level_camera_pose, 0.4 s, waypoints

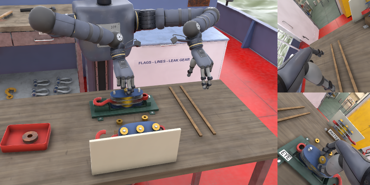R -27 640 1026, 0 100 0, 44 0 -90, 30, tips 14 24 124, 23 70 125, 6 69 125, -10 41 66, -21 39 60. L 280 591 1043, 0 100 -2, -48 2 88, 96, tips 16 12 123, 24 -106 124, 7 -106 126, -10 -40 66, -21 -39 60. Base. Camera 734, 2 54 84, 100 -4 0
R493660506500600500544500410030t500500500i500500500m500500500r500500500l500500500 L570648511500600498452502588096t500500500i500500500m500500500r500500500l500500500 B500500500

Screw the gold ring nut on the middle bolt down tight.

R493660506500600500592500461030t500502500l501500499 L570648511501600498452502588096l500499499
